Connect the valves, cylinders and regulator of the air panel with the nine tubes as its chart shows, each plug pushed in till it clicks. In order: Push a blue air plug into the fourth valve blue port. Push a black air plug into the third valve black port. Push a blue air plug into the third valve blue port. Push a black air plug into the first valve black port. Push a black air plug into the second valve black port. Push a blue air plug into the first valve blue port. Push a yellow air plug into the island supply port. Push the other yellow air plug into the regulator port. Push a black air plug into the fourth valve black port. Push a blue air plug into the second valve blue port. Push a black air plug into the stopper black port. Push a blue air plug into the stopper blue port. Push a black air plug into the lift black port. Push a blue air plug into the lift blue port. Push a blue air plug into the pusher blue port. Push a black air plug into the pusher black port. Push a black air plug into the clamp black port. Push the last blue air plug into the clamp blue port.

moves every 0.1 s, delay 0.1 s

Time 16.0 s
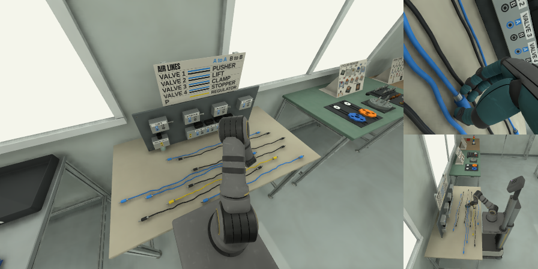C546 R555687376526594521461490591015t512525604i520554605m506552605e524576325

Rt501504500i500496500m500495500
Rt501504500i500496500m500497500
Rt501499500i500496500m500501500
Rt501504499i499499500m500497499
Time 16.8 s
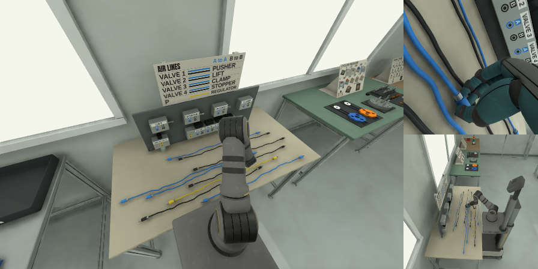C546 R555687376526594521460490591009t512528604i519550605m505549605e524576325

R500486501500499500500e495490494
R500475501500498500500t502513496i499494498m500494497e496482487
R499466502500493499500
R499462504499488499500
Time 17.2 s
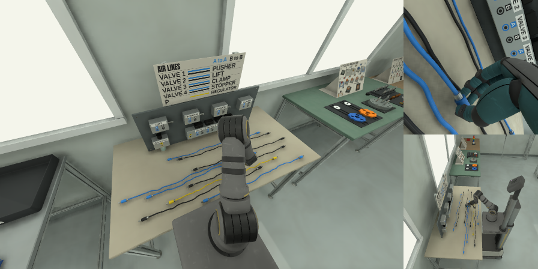C546 R555681376525594522459490590009t512527604i519550605m505549605e523572322

R500462506499482499500
R501462507499478498500
R501463507499475498500t501515495m499493497
R501463507499474498500t501517494i499493498m499492497
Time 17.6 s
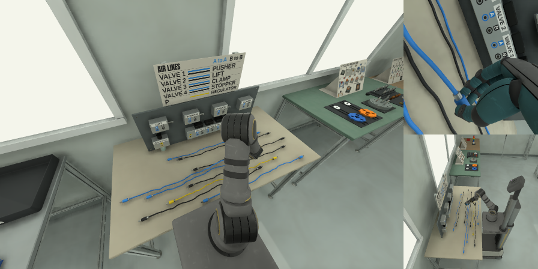C546 R555668378522594527438492578009t512527604i519550605m505549605e525566316

R501466508499474498500t501519493i499492497m499491496
R501469511499474498500t502519493i499491497
R501476516499473498500
R500484523498473498500t501513496i499494498m500494497
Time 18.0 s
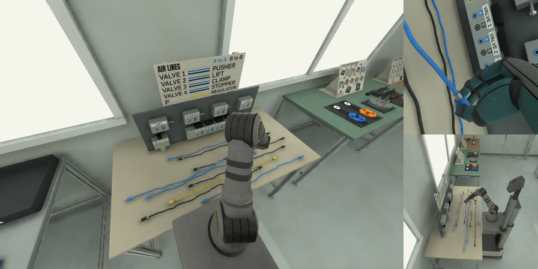C546 R555660381517594531421494561009t512528604i520550605m505549605e527564315

R499491529498473498500t501514496m500493497
R499496534499474498500t501516494i499492497m500492496
R498499536499474498500t501518493m500491496
R499500537500474498500t501519493i499491497
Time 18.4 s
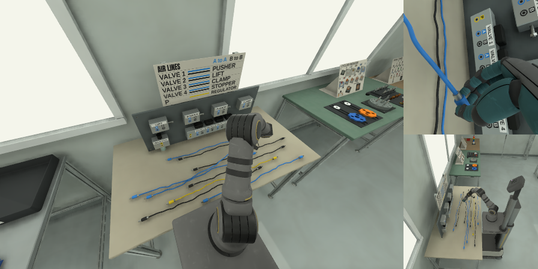C546 R555658391510594533407497537009t512528604i520550605m505549605e530572321

R499500537500474498500
R499500536500474498500
R499500532500477498500
R499500525500481498500
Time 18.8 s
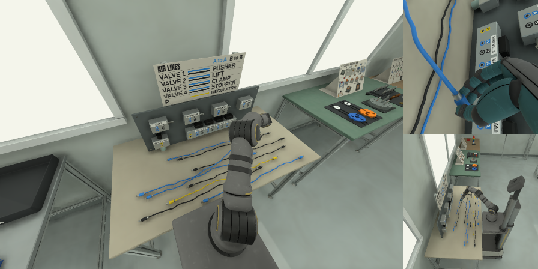C546 R554658403502594534400499507009t511528604i520550605m506549605e535584328

R499500517500487499500
hold
hold
Rt501513496i499494498m499493497
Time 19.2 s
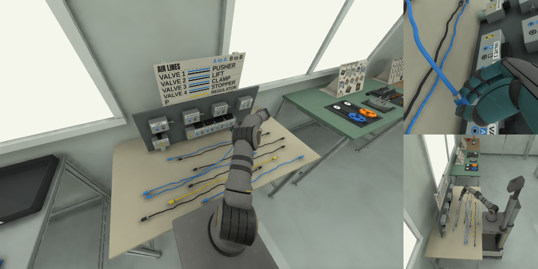C546 R554658406499594534400500499009t511528604i520550605m506549605e539592331

R499499501
hold
hold
hold
R499499499
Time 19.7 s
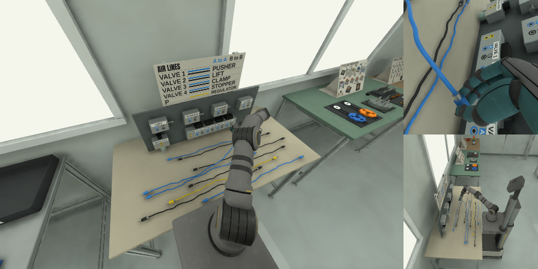C546 R554658406499594534400500499009t511527604i521550605m505549605e539592331

R498499499 B500498500
R497500498 B500497500
R496500498 B500496500
R495500498 B500496500
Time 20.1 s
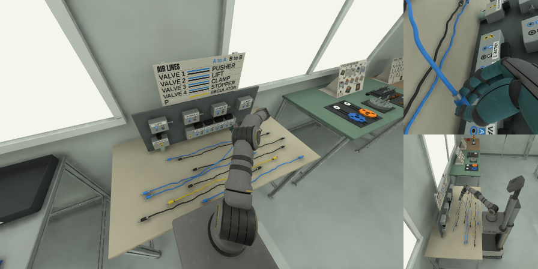C546 R553658406499594534400500499009t511527604i521550605m505549605e538591331

R494499497 B501495500
R493499497 B501494500
R492500496 B501493500
R491500495 B500492500
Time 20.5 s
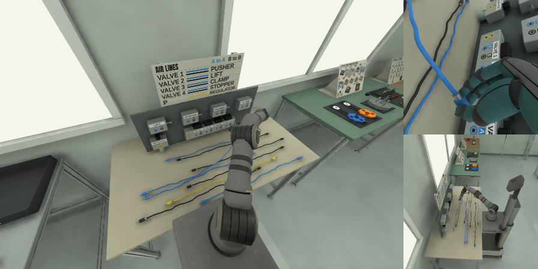C546 R551658405499594534400500499009t511527604i521550605m505549605e536589330

R490500494 B500491500
R489499494 B501490500
R487500494 B501490500
R486499494e486490497 B501489500
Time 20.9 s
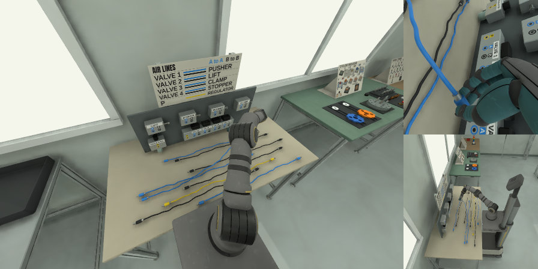C547 R547658403499594534400500499009t511527604i521550605m505549605e533586329

R485500492 B501488500
R485499492 B501487500
R485500492m500494497 B501487500
R483499492 B501486500
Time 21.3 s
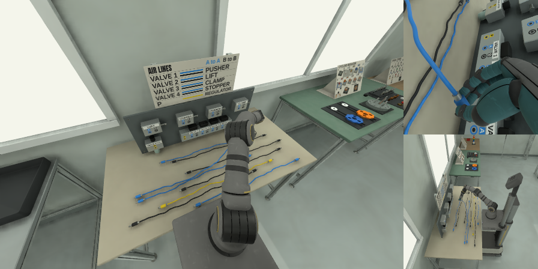C546 R543658400499594534400500499009t511527604i521550605m506549605e529582328

R483499491 B501486500
R481500491i498494498 B501485500
R481500490 B501485500
R480500490 B501484500
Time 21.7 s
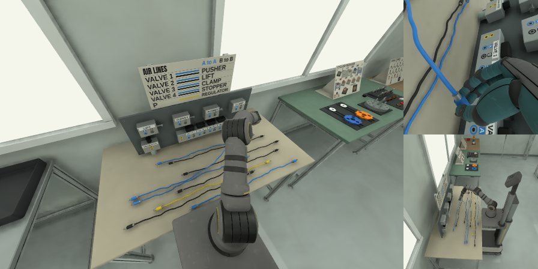C546 R538658398499594534400500499009t511527604i520550605m506549605e526578327

R480500489 B501483500
R479499489 B501483500
R479500489 B501483500
R478499489 B501483500
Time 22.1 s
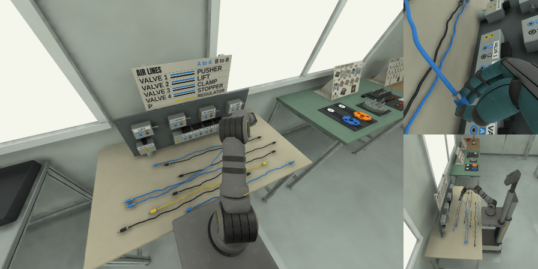C546 R532658395499594534400500499009t511527604i520550605m506549605e523574324

R478500489 B501482500
R478500489 B502481500
R478500488 B502481500
R477500488 B501481500
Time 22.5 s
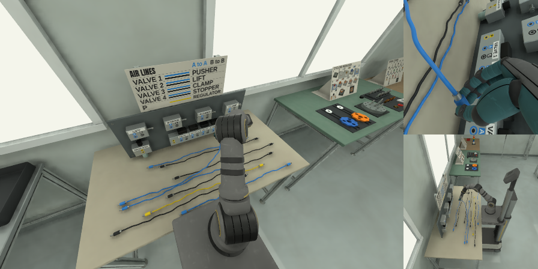C546 R525658392499594534400500499009t511527604i520550605m506549605e520571321

R477499488 B501482500
R477499487e487490490 B501482501
R477499489t501515495 B502481501
R476500489t501514496 B501481500
